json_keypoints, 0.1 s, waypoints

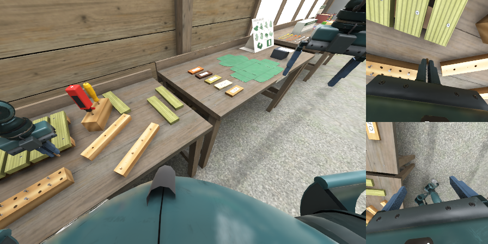R 421 -444 316, 1 1 -100, -64 -77 -1, 110. L 395 448 84, -1 1 -100, 59 -81 -1, 6. Base. Camera 108 -10 499, 67 -8 -73, -12 -99 0
{"right": {"points": [419.9, -444.4, 436.5, 462.3, -393.5, 317.2, 379.5, -493.7, 315.8]}, "left": {"points": [396.0, 447.1, 204.0, 402.9, 437.2, 83.9, 387.6, 458.3, 84.1]}, "base": [0.0, 0.0, 0.000]}

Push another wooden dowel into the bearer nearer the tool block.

{"right": {"points": [419.9, -443.7, 436.4, 462.3, -392.6, 317.1, 379.5, -492.8, 315.6]}, "left": {"points": [445.8, 386.7, 203.5, 451.2, 379.0, 83.5, 439.5, 395.3, 83.6]}, "base": [0.0, 0.1, 0.000]}
